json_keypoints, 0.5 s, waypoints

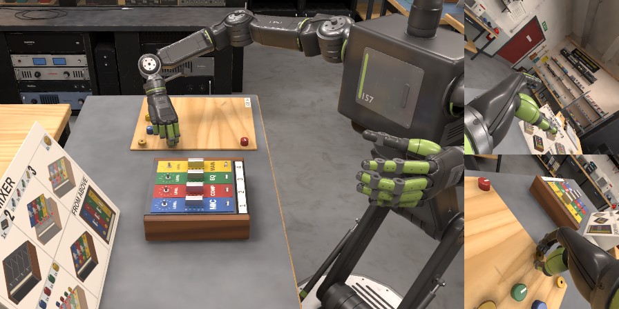R 404 -495 27, -1 1 -100, 18 98 1, 19, tips 15 29 124, 23 64 125, 6 64 125, -10 40 66, -21 39 59. L 469 254 419, 63 -77 9, -76 -64 -13, 96, tips 15 12 123, 21 -106 124, 4 -106 125, -13 -107 122, -28 -104 102. Base. Camera 951 600 782, -48 -68 -55, -82 57 2
{"right": {"points": [405.2, -496.1, 147.5, 400.8, -514.7, 27.4, 407.7, -475.9, 27.6], "thumb": [15.0, 29.4, 124.4], "index": [23.2, 63.9, 125.4], "middle": [6.1, 63.7, 125.2], "ring": [-10.1, 40.1, 66.0], "little": [-21.5, 39.4, 59.5]}, "left": {"points": [393.6, 346.6, 408.3, 425.0, 217.1, 411.5, 513.2, 290.9, 426.9], "thumb": [15.0, 12.0, 123.1], "index": [21.1, -105.6, 124.2], "middle": [4.0, -106.2, 125.3], "ring": [-12.6, -106.9, 121.5], "little": [-28.2, -104.4, 102.2]}, "base": [0.0, 0.0, 0.000]}

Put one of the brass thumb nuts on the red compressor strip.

{"right": {"points": [411.0, -487.9, 197.5, 407.9, -498.4, 77.4, 412.0, -475.7, 77.6], "thumb": [16.0, 40.4, 121.4], "index": [23.5, 59.1, 124.4], "middle": [6.3, 58.0, 123.5], "ring": [-10.1, 40.1, 60.7], "little": [-20.0, 39.4, 54.7]}, "left": {"points": [393.9, 347.2, 407.6, 425.3, 217.7, 411.0, 513.5, 291.4, 426.3]}, "base": [0.0, -0.7, 0.001]}
